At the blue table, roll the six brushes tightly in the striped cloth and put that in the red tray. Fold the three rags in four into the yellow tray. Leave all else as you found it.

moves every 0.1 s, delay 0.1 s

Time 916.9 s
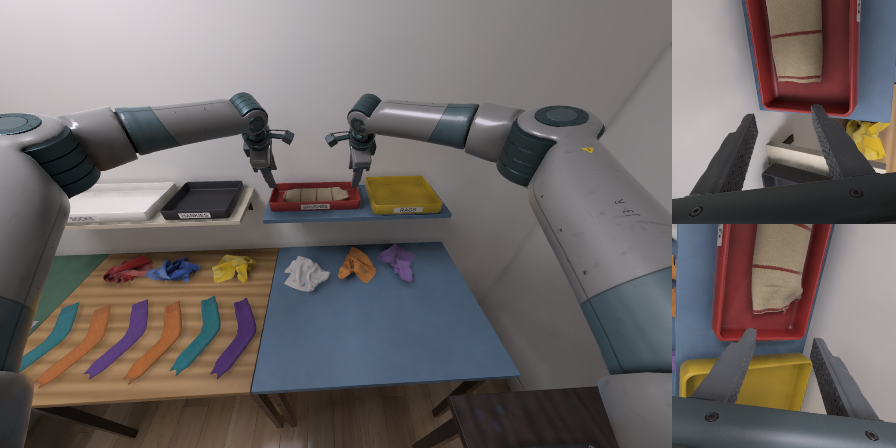C539 R513593425496586551492448585060e578533331 L443593422495586550508550414060e391534322 E500539

R517498489 L517498489 B508513500
R517499489e515498496 L517499489 B508514500
R516499490 L517500490 B507514500
R516499490 L516499490 B507514500
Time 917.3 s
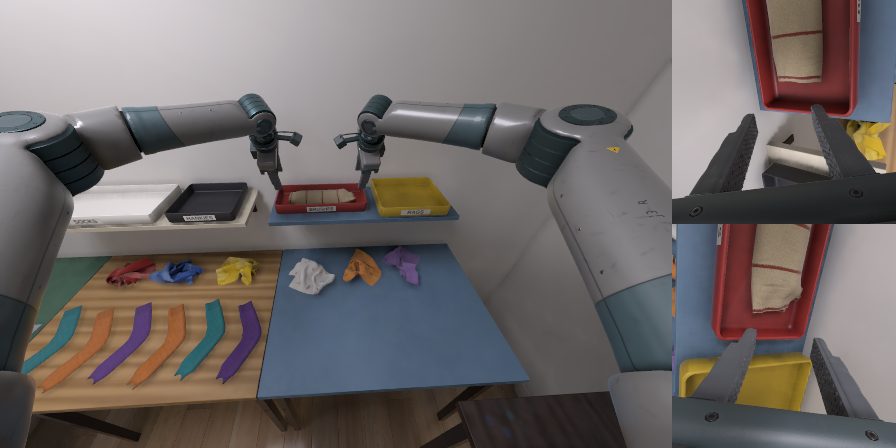C539 R519593422496586552492448585060e584532330 L449593419495586550508550414060e392533323 E500539

R516499489 L517498489 B508513500
R517499489 L516498489 B508512500
R516499491 L516499491 B507512500
R515499492 L514499492 B506511500
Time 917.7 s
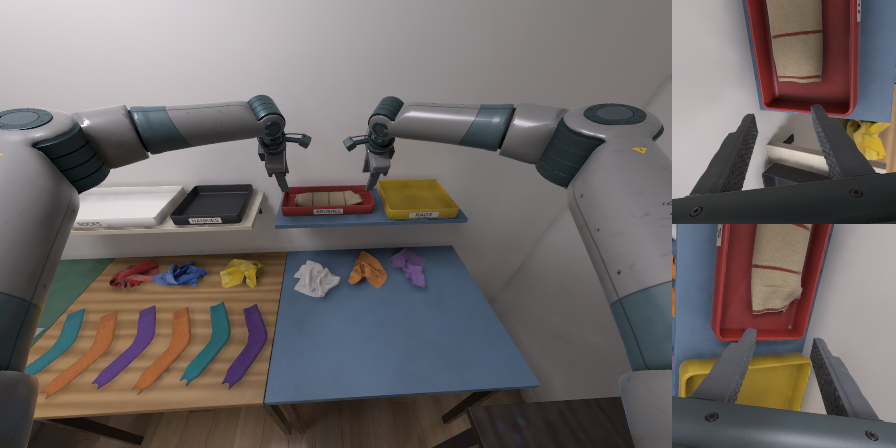C539 R524593419496586551491448585060e591532327 L455594415495586550508550414060e394532324 E500539

R512498492 L512498492 B505510500
R510498492 L510498492 B504508500
R508498493 L509499493e508498503 B503506500
R507499494 L507499494 B503505500
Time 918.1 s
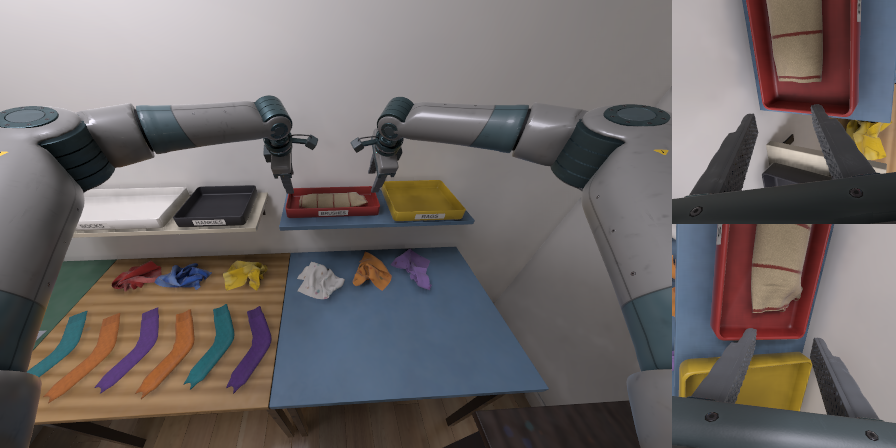C539 R529593416496586551492448585060e596532326 L459593413495586550508550414060e396532325 E500539

L505499496
R503500498
R501499498
L501498498
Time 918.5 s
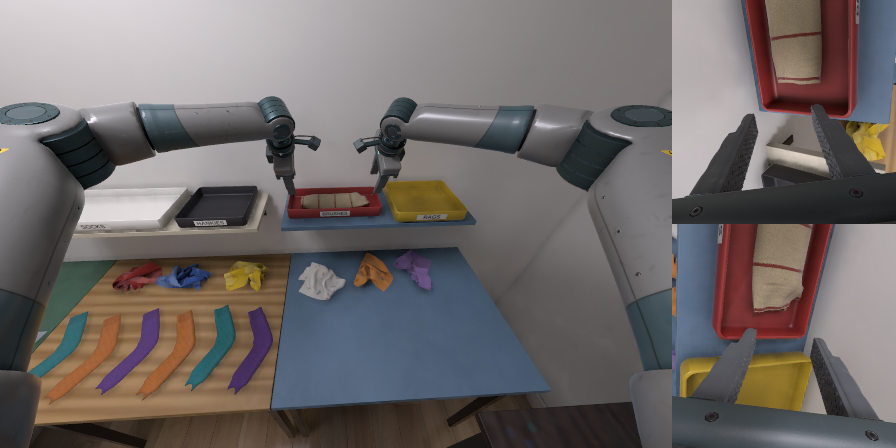C539 R530594415496586551492449585060e597532325 L460594412495586550508550414060e396531325 E500539

hold
hold
hold
R497500499498500500500 L502500500499500499500
R495501500497500501503 L505501500497501498504
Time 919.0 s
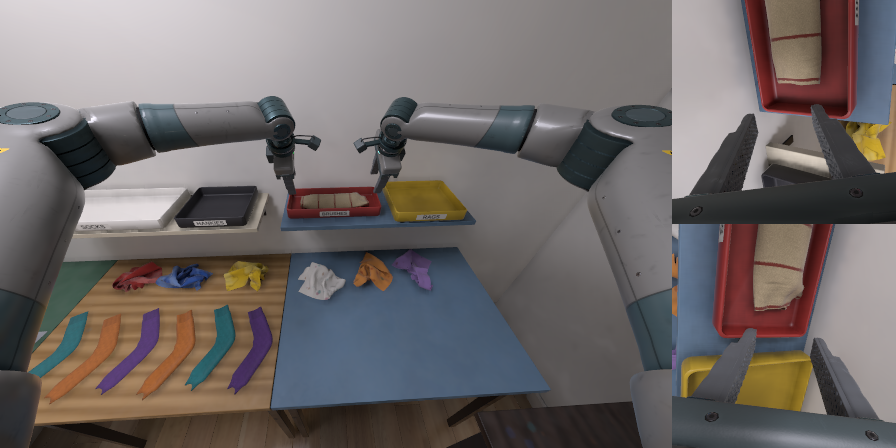C539 R530593415496586551492448585060e597532325 L460593412495586550508550414060e396531325 E500539

R492501500495500502500 L508501501495502498500
R491501501494500502505 L509501502494502498503
R490501501493500502500 L510502503494502497500
R489502501493500502503 L511502503493502497503
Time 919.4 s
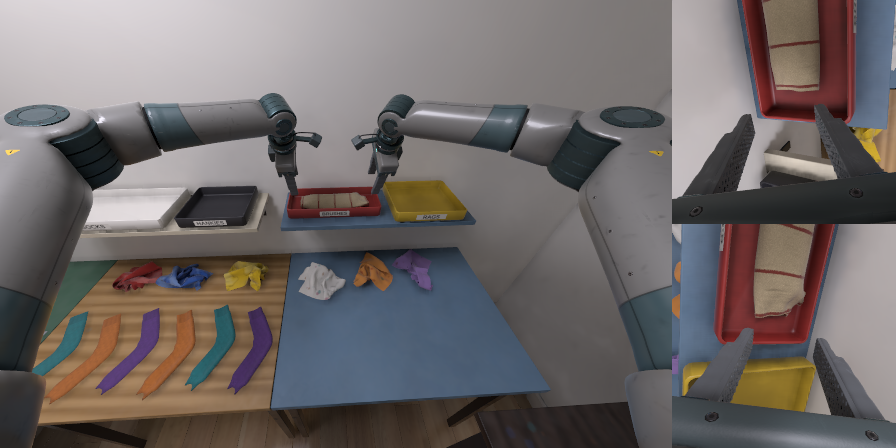C539 R528594416494588546492453588066e594532327 L463594413498589546507546411067e399532327 E500539

R489503500493500502500 L511503503493502497500
R487502500492500502503 L512502503493502496503
R487502501492500502500 L512502503492502496500
R486502501492500502503 L513502503492502496500
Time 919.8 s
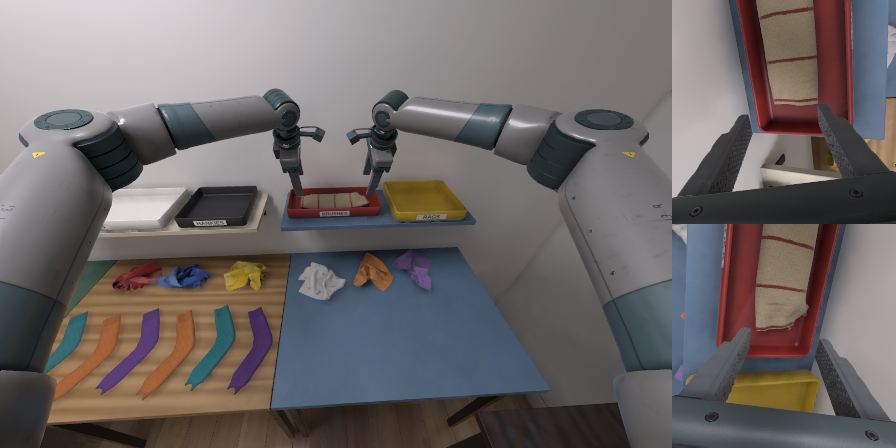C539 R524595417492592538493462592072e588534329 L467595415503593537507537407073e404534329 E500539

R487503501492500502500 L513503503492502497500
R488503501492500503500 L512503503493502497505
R489503501493500503500 L512503503494502497500
R489503501493500502505 L511503502494502497500
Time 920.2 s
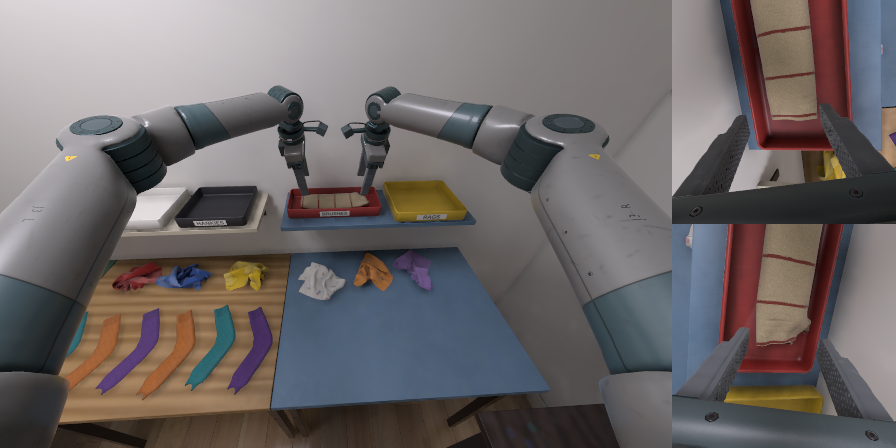C539 R519597418489595528494472596075e579536332 L471597416508596527506527404078e412536331 E500539

R489503500494500502500 L510504501494502497500
R490504500494500502500 L509504501495501497504
R492505500495500502500 L508506501495501497500
R492507501496500501503 L508508500496500498500
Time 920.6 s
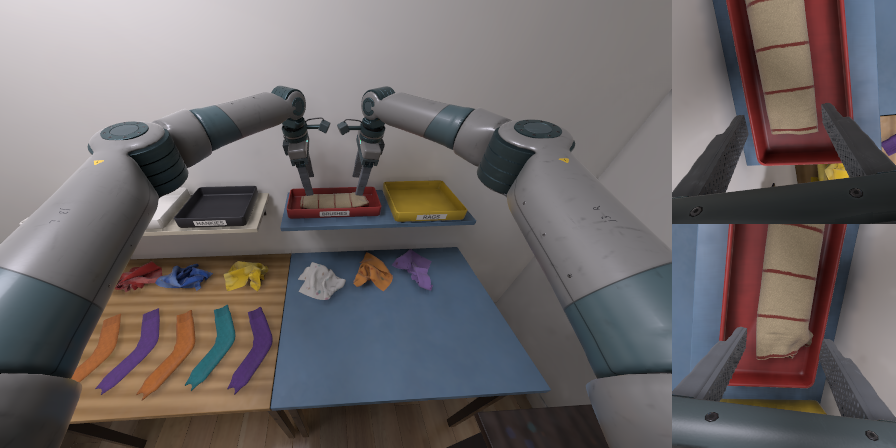C539 R515598419486597519495480598080e571539334 L475598418512597519505519402082e419539333 E500539

R493511500496500501500 L507511500496500498500
R493514500496500501500 L507513500496500498504
R494515500496500501500 L506514500497500498500
R494514501497500501500 L507514500497500499500
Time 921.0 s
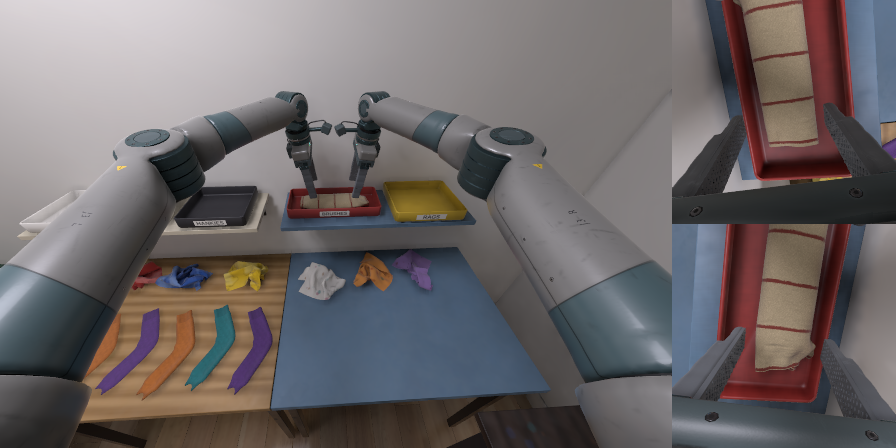C539 R512602420484598514495485599083e564542335 L477602419515598514505513401086e425542335 E500539

R495513500498500501500 L505512499498500499500
R496510499498500501503 L504509499498500499500
L502505498
R499501497
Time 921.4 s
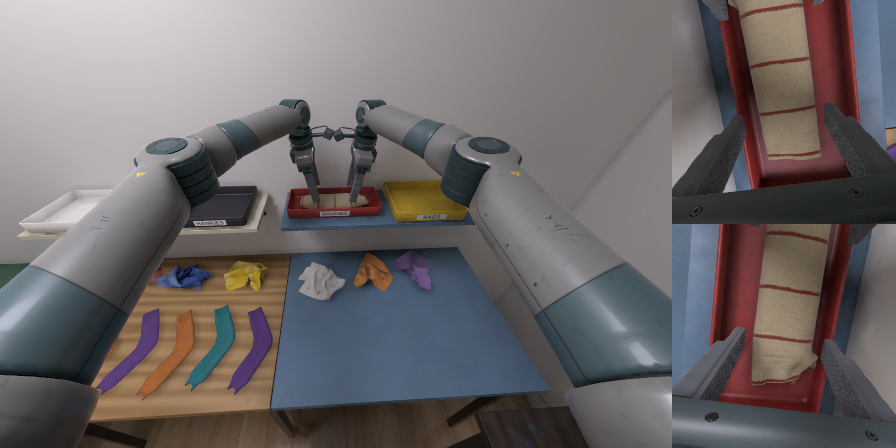C539 R510607421483598510495489599084e557546336 L480607419517598510505510401086e429546335 E500539

hold
L500499497
hold
hold
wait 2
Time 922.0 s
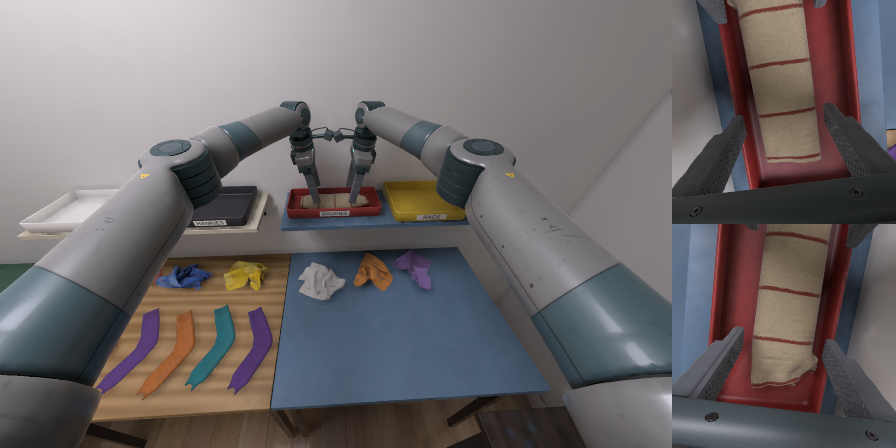C539 R510608421483598509495490599086e556546336 L480608419517598510505509401086e430546335 E500539

hold
R500499495 L499499497
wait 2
L500499497
hold
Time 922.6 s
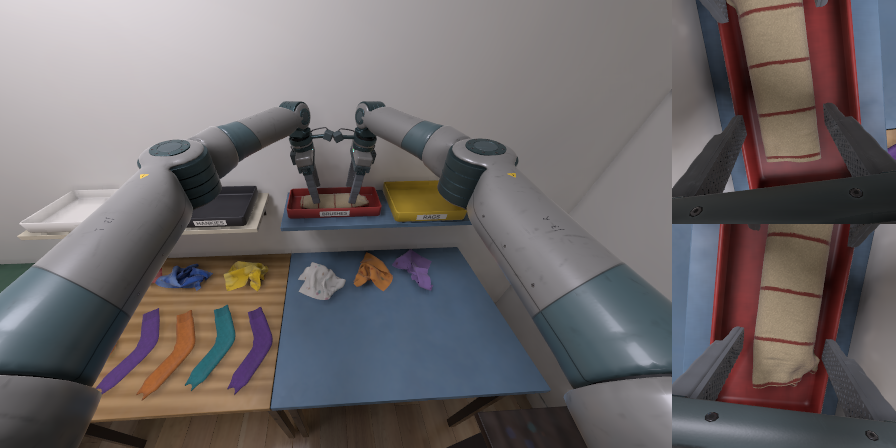C539 R510608420483598509495490599086e557546336 L480608419517598510505509401086e430546335 E500539

hold
R500502497 L500502497
R501506497 L500506497
R501510497 L500510497
R501512497 L500511498e508506501
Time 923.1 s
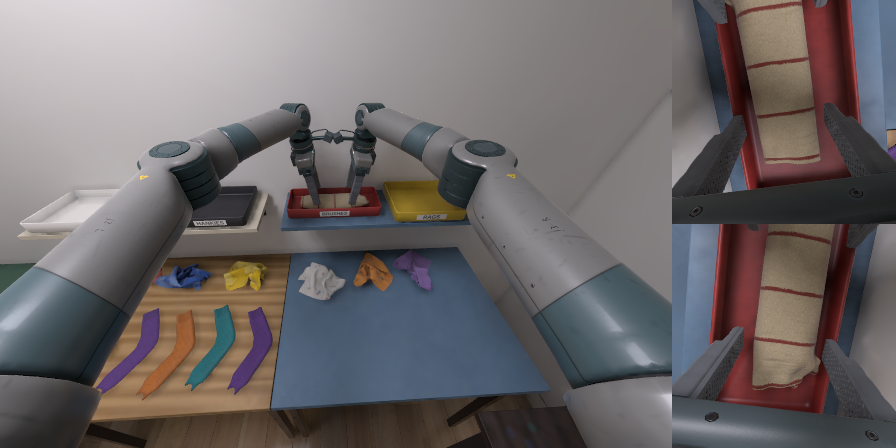C539 R510609420483598509495490599086e557547336 L480610419517598510505509401086e429547336 E500539

R500512498 L500512498
R500511498 L500514497
R500510499e491506500 L500516497
R500509499e492503501 L500517497
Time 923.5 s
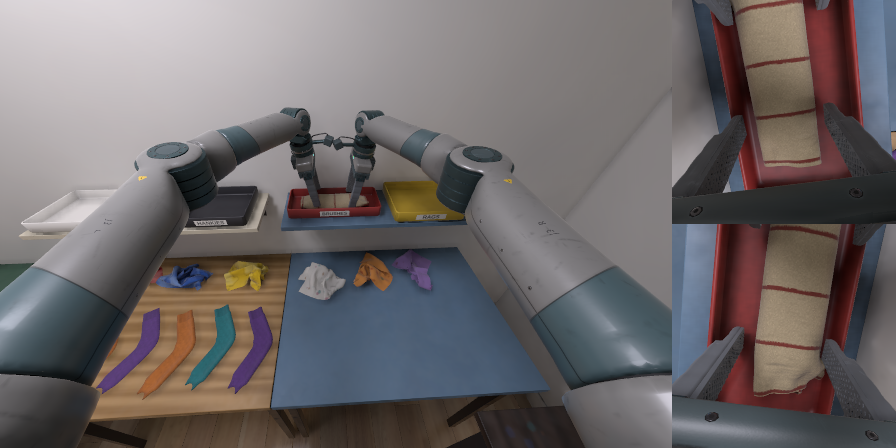C539 R510613421483598510495490599086e557550337 L480611420517598513505512401086e428548337 E500539

hold
R501501499 L501502498
hold
hold
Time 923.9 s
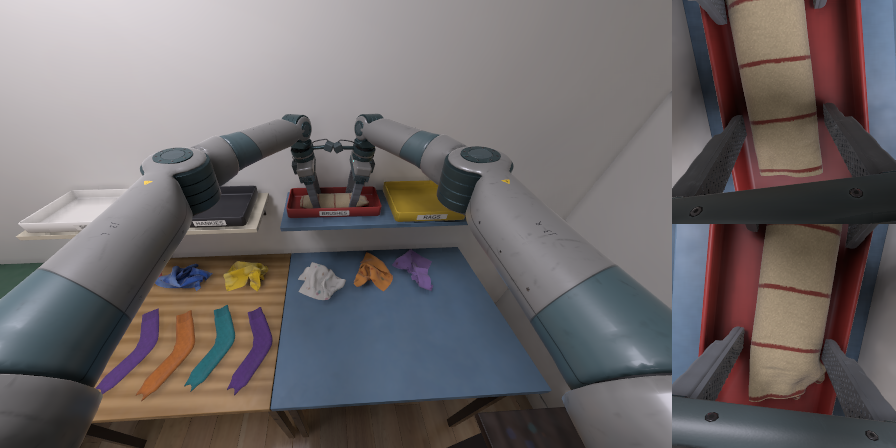C539 R510616420483598509495490599086e557550335 L480616419517598510505509401086e429550335 E500539

hold
hold
R500501498500500500496 L500500499500500500497
L500500499
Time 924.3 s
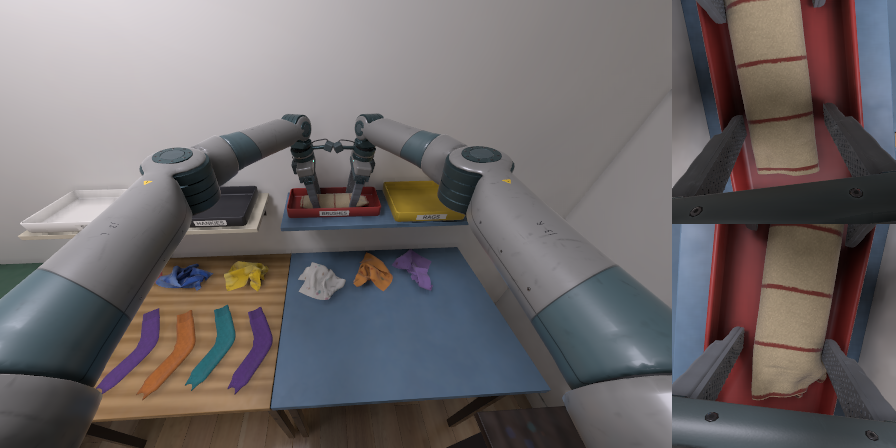C539 R510615421483598509495490599086e558549336 L480616419517598510505509401086e428550336 E500539

L500500499
R501499498500500500497 L500499498500500500497
R501498498500500500493 L500499498500500500493
R500499498 L500499499
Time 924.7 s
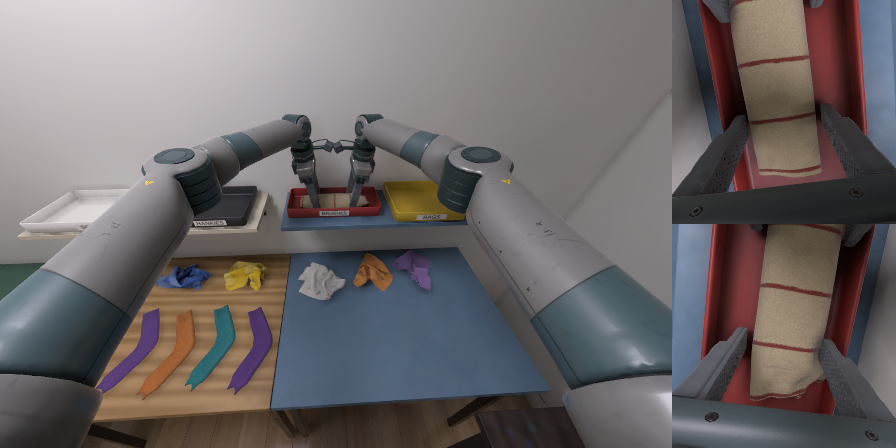C539 R510616421483598509495490599075e557550336 L480616419517598510505509401076e429550336 E500539

R500500499500500500495 L500500499500500500495
L500499500
R501499499500500500494 L500499499500500500494
L500499499
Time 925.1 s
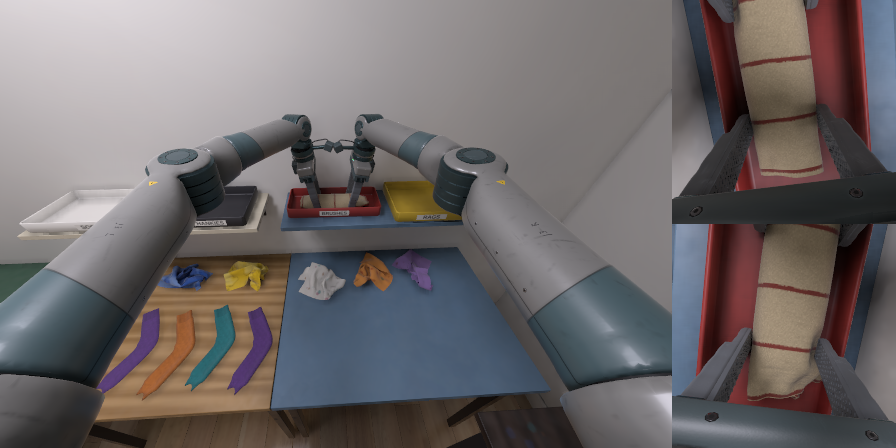C539 R510616421483598509495490599064e556550336 L480616420517598509505509401065e430550336 E500539

R500499498500500500495 L500499499500500500495
R500499498 L500499500
R500500499500500500495 L500499500500500500495
hold
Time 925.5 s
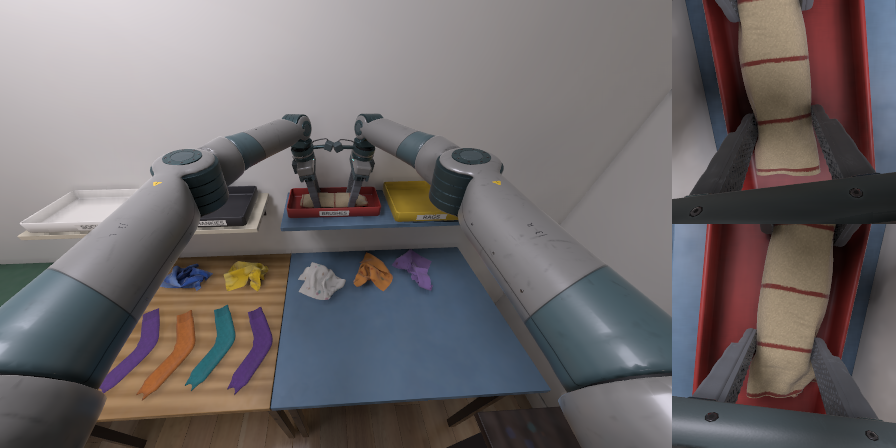C539 R510616422483598509495490599057e554550336 L480616421517598509505508400056e432551336 E500539

R501500498500500500496 L500500499500500500495
R501499498 L500499499
R500499498500500500495 L500499499500500500496
hold
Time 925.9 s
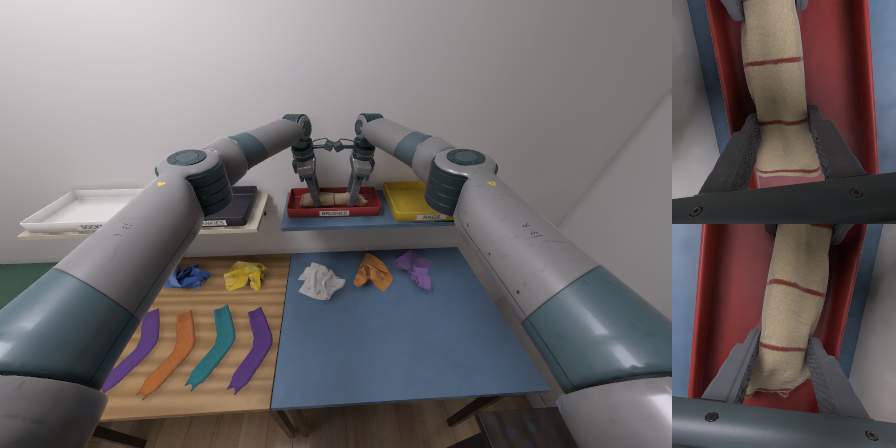C539 R510616423483598509495490599046e552551336 L480616421517598509505508400048e434551336 E500539

L500500498
hold
hold
hold
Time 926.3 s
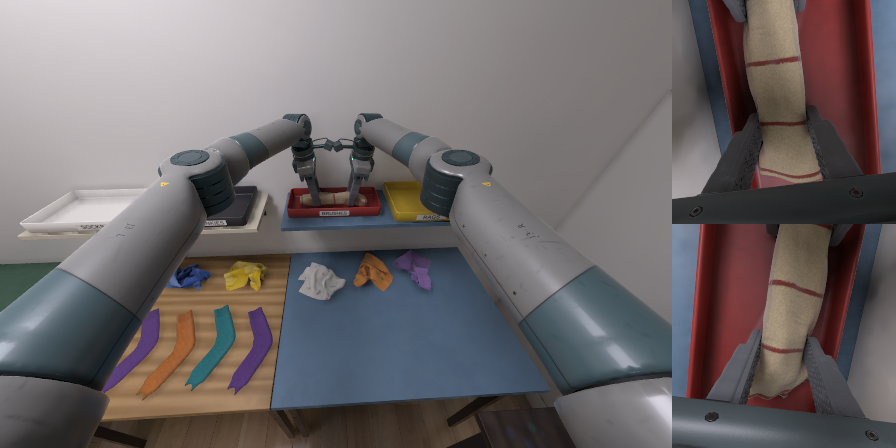C539 R510616423483598508495491599046e549551336 L480616422517598509505508400048e435551336 E500539

R501499496500500500497 L500499498500500500496
R501499497
hold
hold
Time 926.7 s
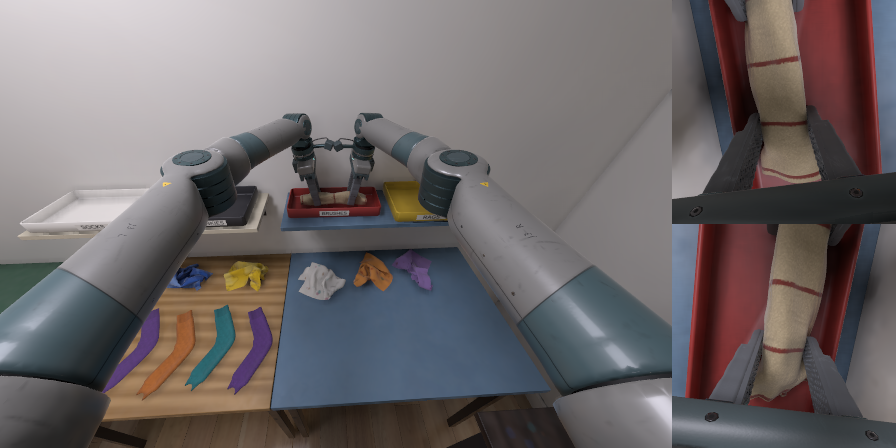C539 R510616424483598508495491599044e548551336 L480616422517598509505508400046e436551336 E500539

hold
hold
R501500495501500500497 L500500497500500501495
R501500496501500500496
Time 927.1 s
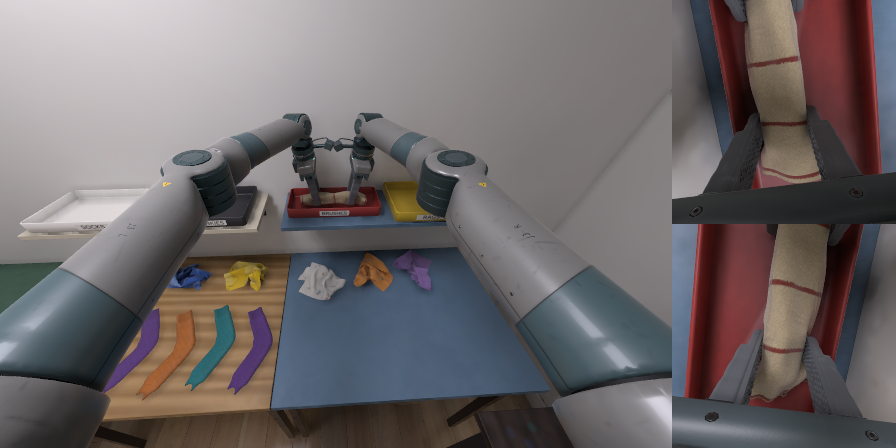C539 R510616424483598508495491599044e548551336 L480616422517598509505508400046e436551336 E500539

R501499496500500500490 L500500498
hold
R500500495500500500509
hold
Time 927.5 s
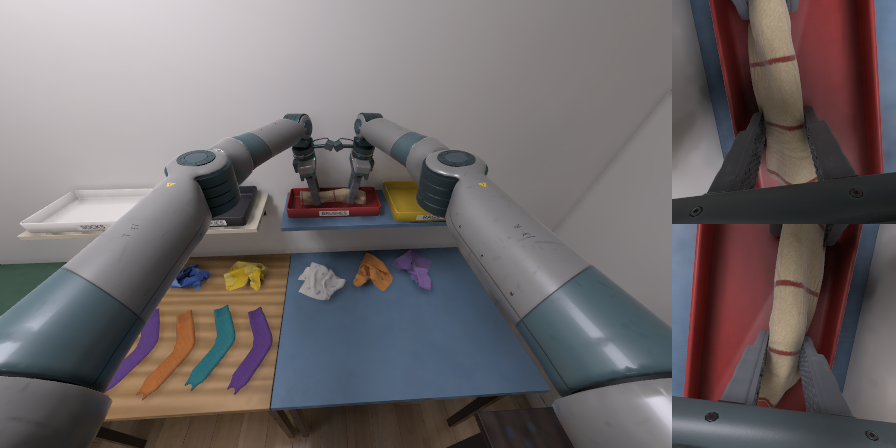C539 R510616424483598509495490599035e547551336 L480617422517598508505508400041e437551336 E500539

hold
hold
hold
hold
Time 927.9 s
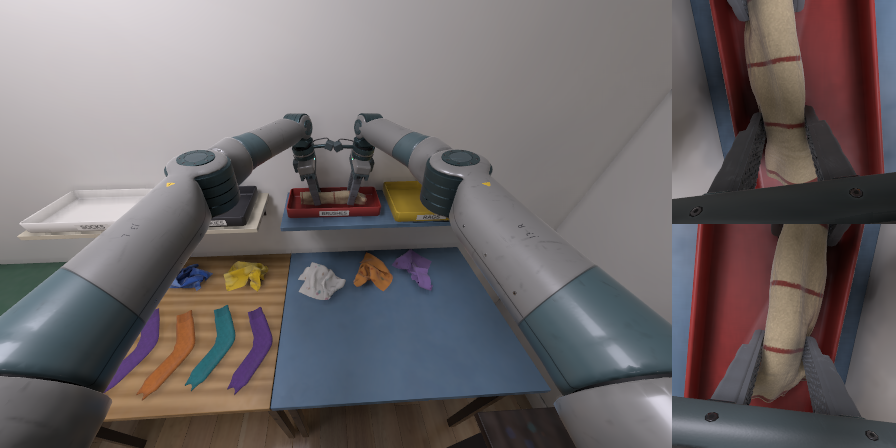C539 R510616423483598509495490599042e549551336 L480616422517598509505508400041e437551336 E500539

hold
hold
L500499496500500500503
hold
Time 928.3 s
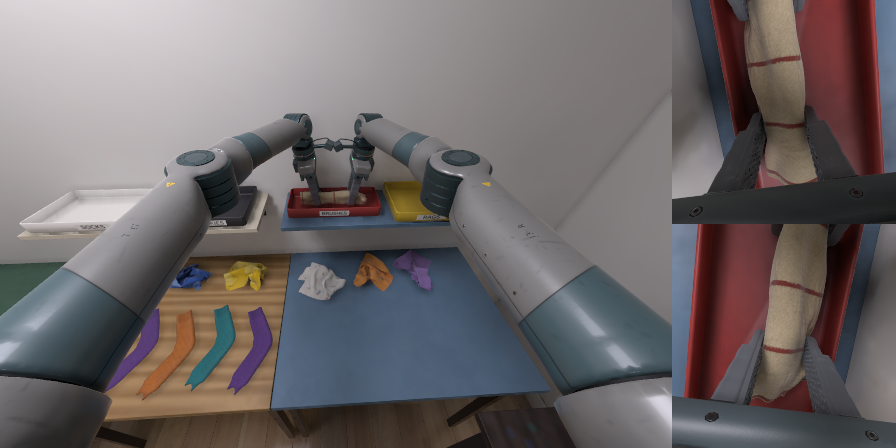C539 R510616423483598509495490599042e549551336 L480616422517598509505508400041e437551336 E500539

R501499495500500500503
hold
R500499495 L500499496500500500503
L500499495
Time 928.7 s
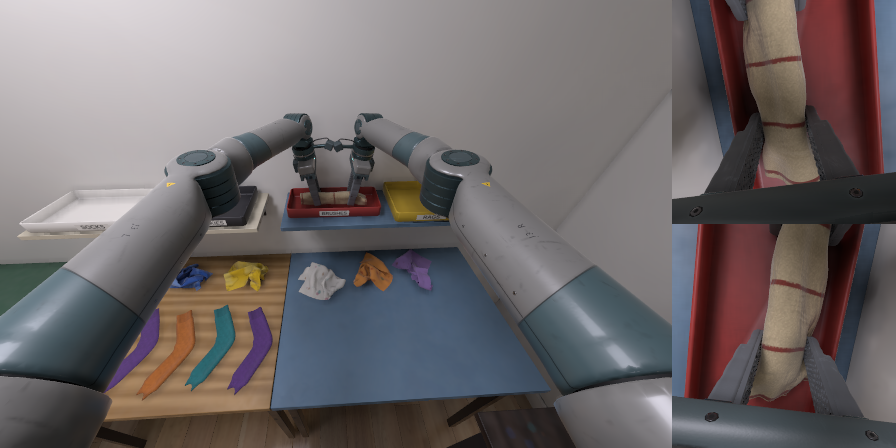C539 R510616423483598509495490599045e549551336 L480616422517598508505508400047e438551336 E500539

R500499494500500500505 L500499495500500500503
hold
R501498495501500500503 L499498496
R502498495
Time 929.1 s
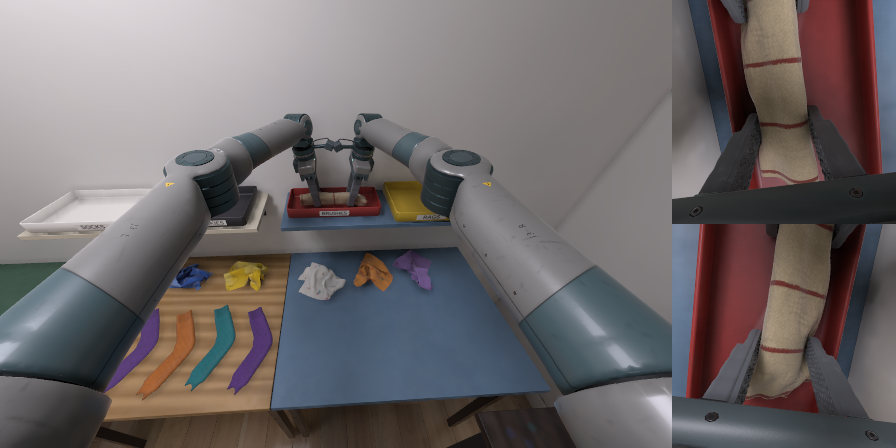C539 R510616423483598509495490599053e550551336 L480617422517598508505508400050e437551336 E500539

L499498496501500500505
R501499495500500500500
R500499495500500500505 L499499496
L499499496
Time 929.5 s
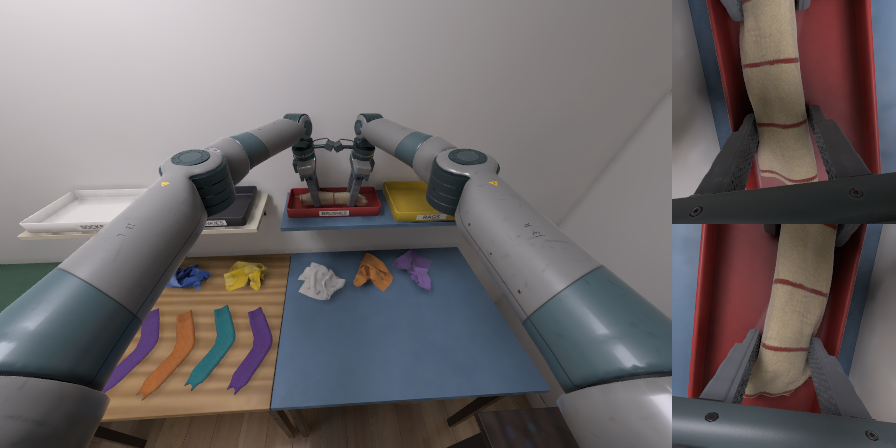C539 R510616423483598509495490599058e552551336 L480616422516598509504508400055e435551336 E500539

L500499496500500500504
hold
R501499496500500500503
L500499496
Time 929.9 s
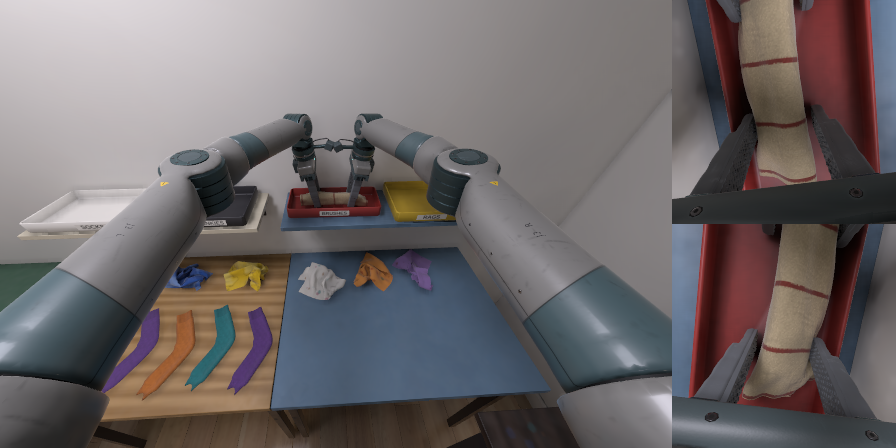C539 R510616422483598509495490599061e553551336 L480616421517598509505508400059e435551336 E500539

L499499496500500500503
hold
hold
hold
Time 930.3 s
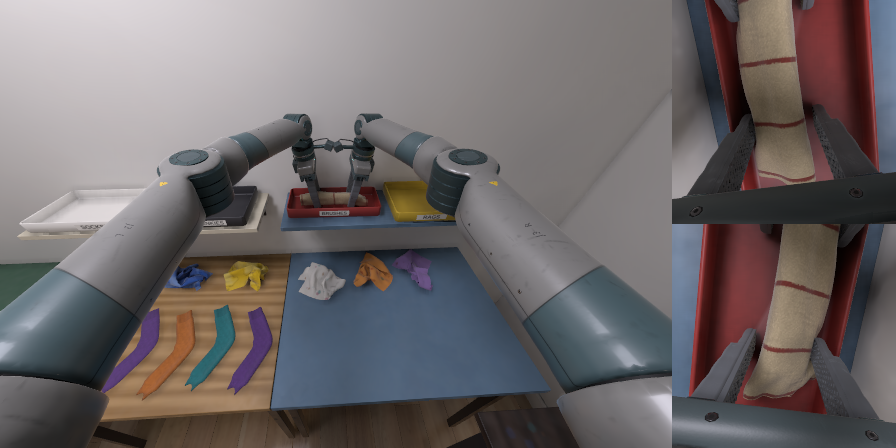C539 R510616422483598509495490599061e552551336 L480616421517598509505508400062e435551336 E500539

hold
hold
R501499495
hold
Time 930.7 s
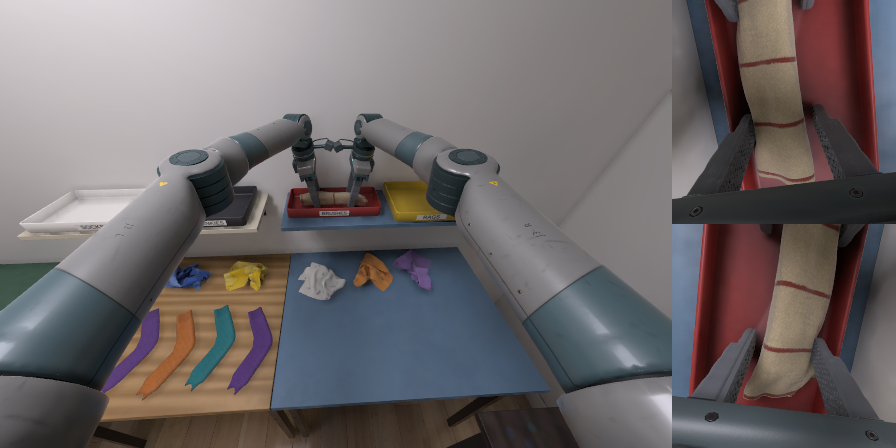C539 R510616422483598509495490599061e552551336 L480616421517598509505508400062e435551336 E500539

hold
hold
R501496496500500500503 L500496497500500500503
R501493497500500500505 L500493497500500500504
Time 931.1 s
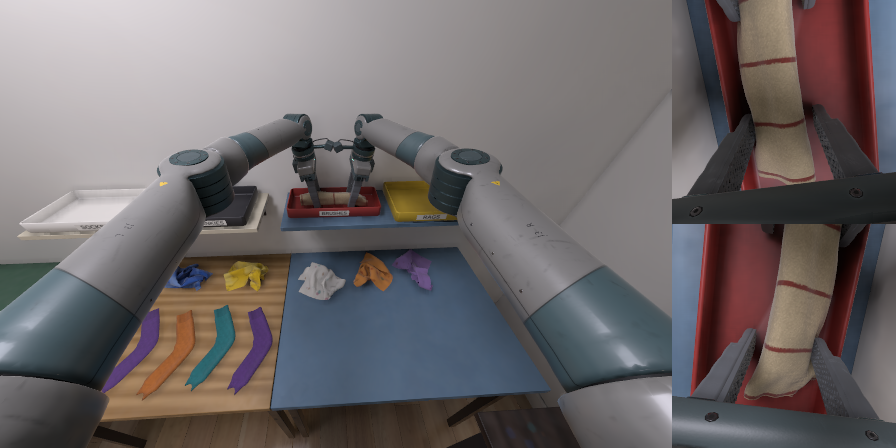C539 R510616422483598509495490599061e553550336 L480616421516598509505508400062e435551336 E500539

R500491497 L500491497
R500490496 L500490497
R501489496 L499489497
R501487496 L499487497
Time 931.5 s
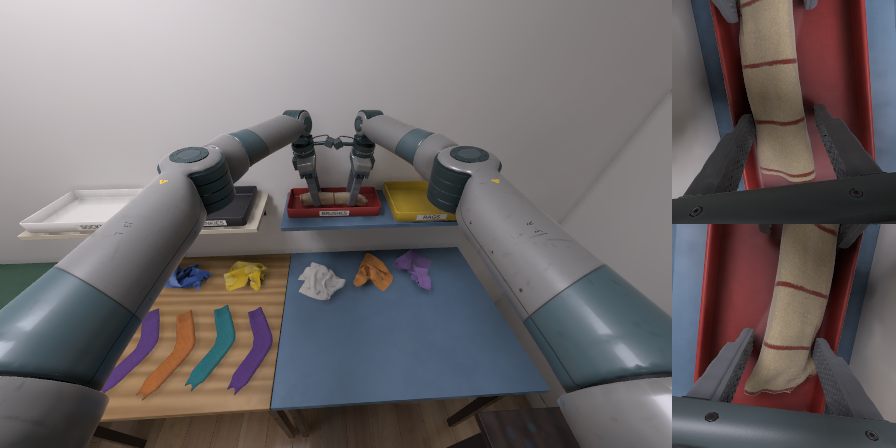C539 R510613422483598509495490599066e552549336 L480614421517598508504508400066e435550336 E500539

R502486495 L499486496
R502485495501500499500 L498485495501500501500
R503485495 L497485495
R504486495501501498500 L497485495501500502500
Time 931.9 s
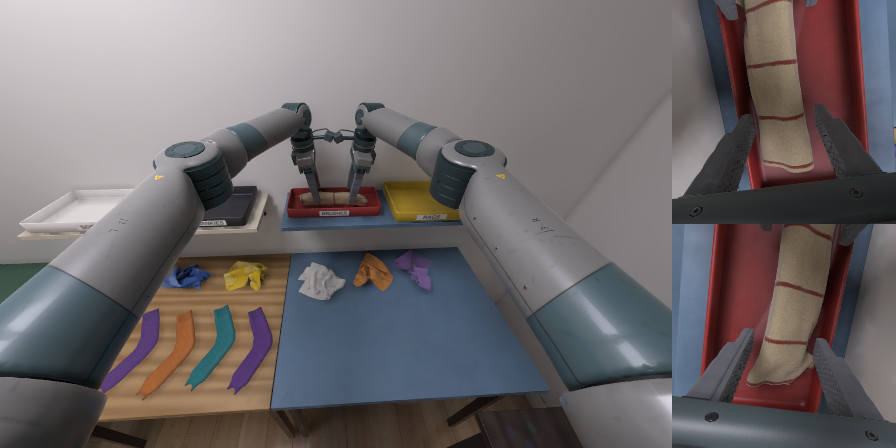C539 R510608422483598509495490599066e553547336 L479609421516598509504508400066e435547336 E500539

R504489495 L497488495
R505491495500501498500 L497492496500499502500
R506494496500500498500 L495495496500499502500
R507497496500500497500 L493497496500500503500
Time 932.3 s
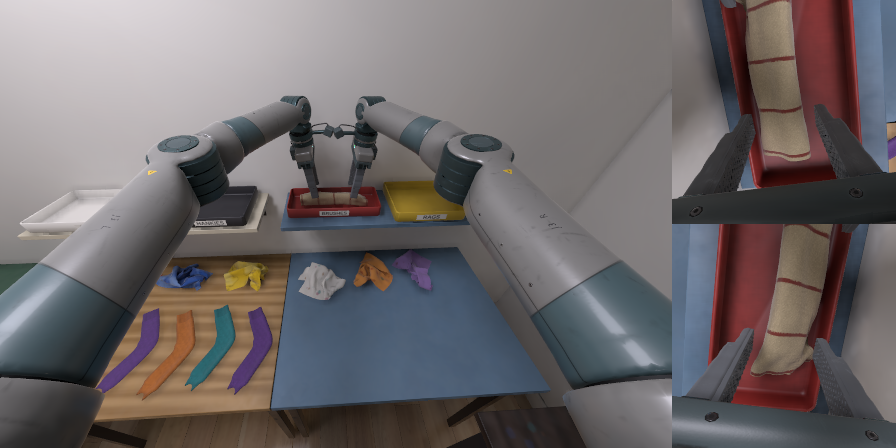C539 R512605421486598510496490599066e554544336 L478605421514599509505509401066e434545336 E500539

R510499496500500496500 L490497496500500504500
R512499496500501495497 L488498496500500505497
R515498496500501495500 L486498495500499505500
R517498496500501495500 L485498495500499506500
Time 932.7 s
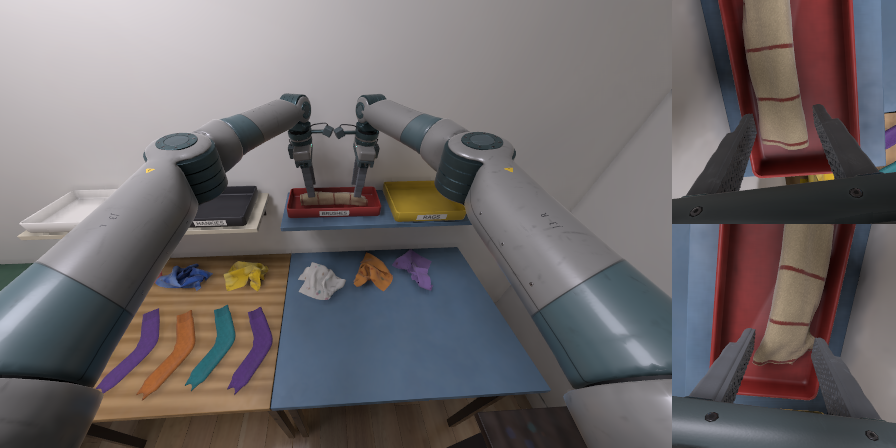C539 R515604421491599510495490599063e555543335 L475605420509599509505509401063e434544335 E500539

R517499496499500495500 L485498495500499506500
R515499496499500495500 L486499496500500505500
R513499497500500495500 L488499497500500504500
R510499497500501496500 L491499497499500503500
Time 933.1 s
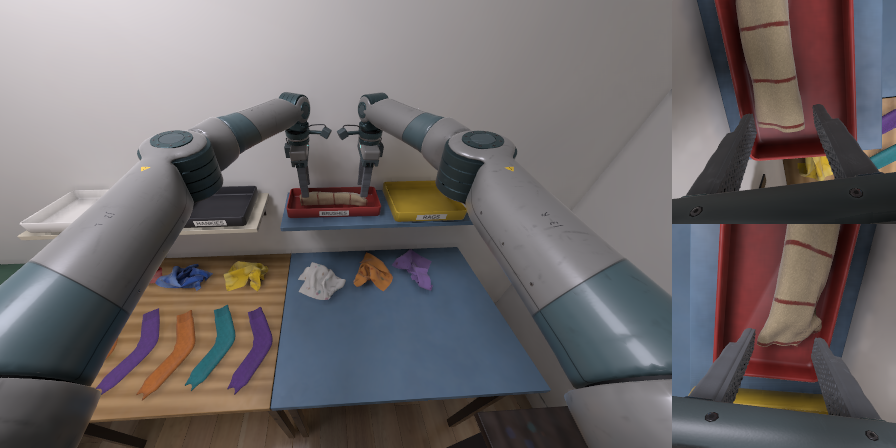C539 R521604421497600509495491600063e555543335 L469604420502600509505509401063e432543335 E500539

L495499497
R503499496500500499500 L498499496500500501500
hold
hold
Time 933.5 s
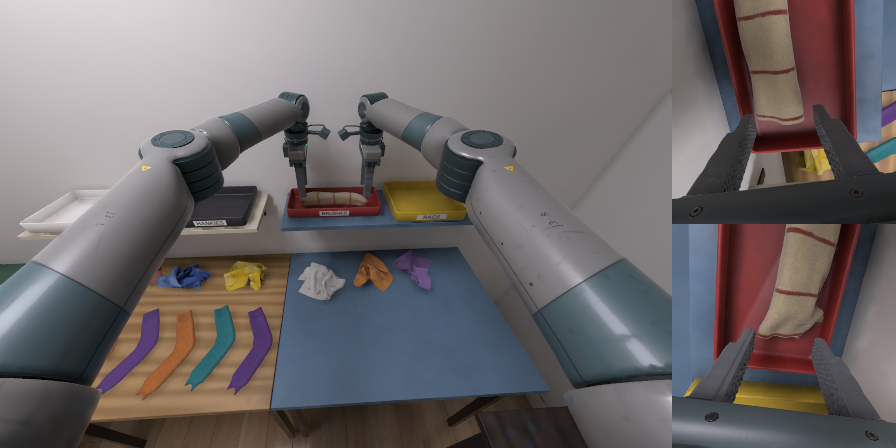C539 R523604421500600509495491600063e554543335 L468604419500600509505509400063e432543335 E500539

hold
R499502494500500500496 L500503498500500500495
R499506492499500500493 L501506498499500500493
R498510491 L501510497
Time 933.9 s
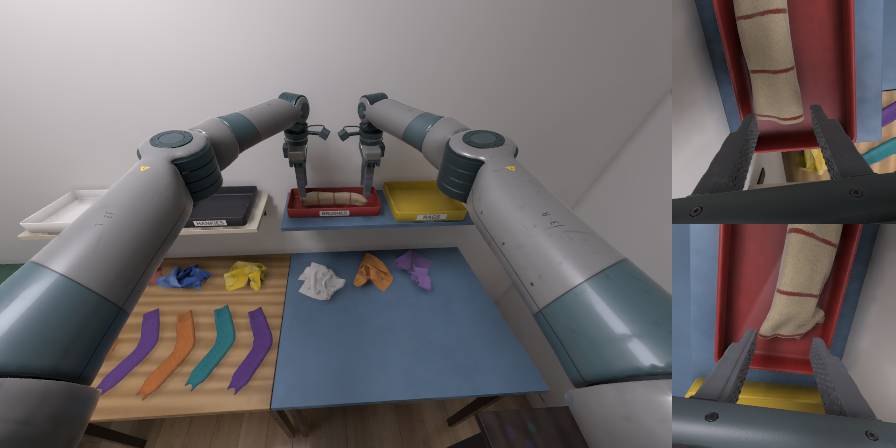C539 R523605421500600509495491600056e555543335 L468605419500600509505509400056e432543335 E500539

R499511492499500500500 L501510497499500500500
R499511494499500500500 L501510497499500500500
R499510495 L500509497
R500509496e489505502 L500510497
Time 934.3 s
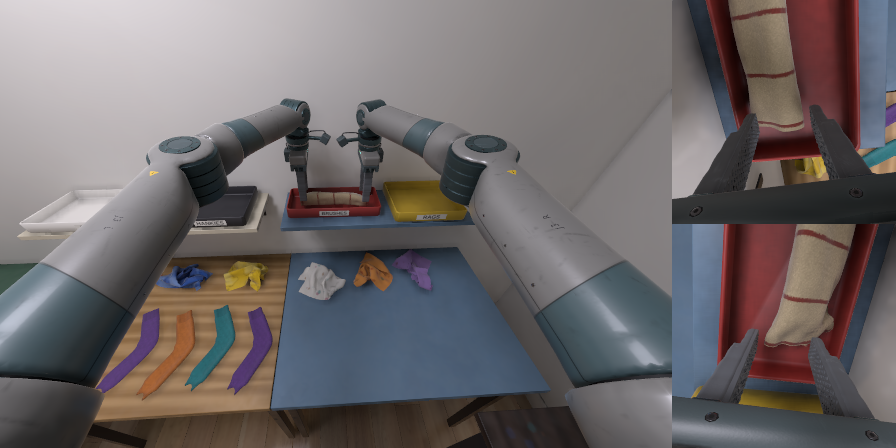C539 R522609419500600507495493600056e557545336 L468609419500600507505507400056e434545335 E500539

R501509497 L500510497
R501508497 L500509497
R500508497 L500508497
R500508497 L500508497500500500500
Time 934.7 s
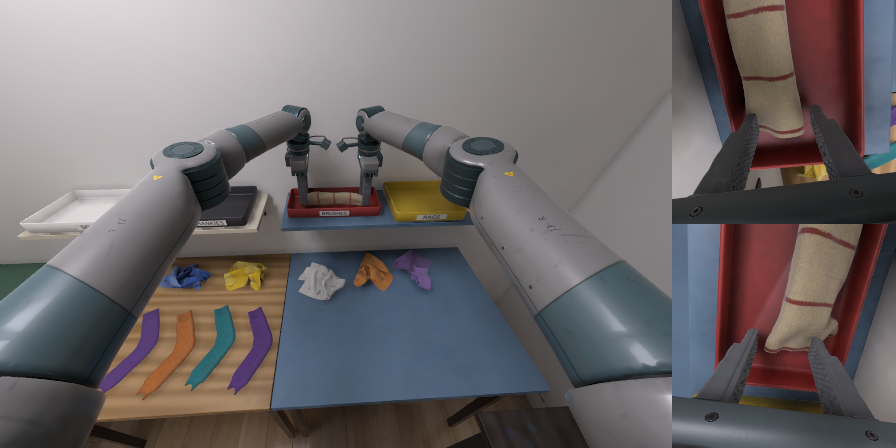C539 R522613419500600507495493600056e557546336 L468613419500600507505507400056e434547336 E500539

R500507497499500500500 L500507497
R500506497 L500506497
R500504497 L500504497
R500502497
